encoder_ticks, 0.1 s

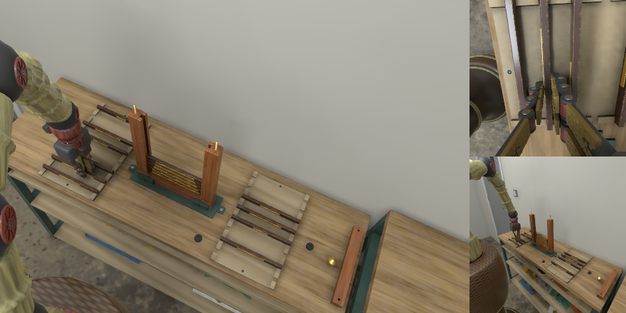R joints -34 27 41 86 -1 25 124, 487 302 30, 1 -1 -100, 100 1 1, 10. Torso joints 249. Base. Camera 72 -278 1103, 54 15 -83, 42 -90 12
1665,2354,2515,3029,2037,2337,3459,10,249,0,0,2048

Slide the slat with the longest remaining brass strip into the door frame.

1666,2323,2506,3047,2038,2360,3457,0,249,0,0,2048
